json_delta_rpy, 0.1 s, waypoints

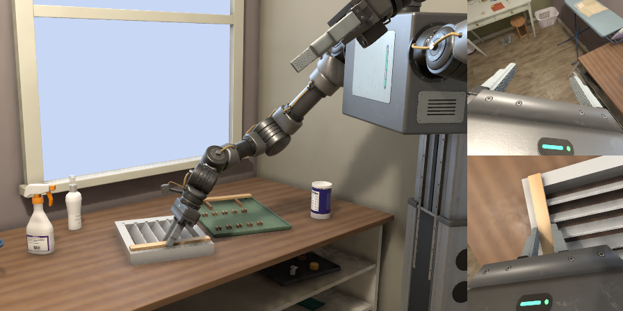R 621 -241 51, 51 8 -86, 16 -99 0, 25. L 470 498 610, 79 7 -61, -9 -97 -23, 110. Base. Camera 742 1266 630, -20 -96 -21, -98 20 1

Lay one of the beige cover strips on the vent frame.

{"right": {"position": {"x": -0.9, "y": -0.2, "z": -11.6}, "rotation": {"roll": -0.1, "pitch": 1.2, "yaw": -0.2}, "grip": 0.00}, "left": {"position": {"x": 3.7, "y": -0.3, "z": -0.6}, "rotation": {"roll": 0.1, "pitch": 0.2, "yaw": 0.0}}}
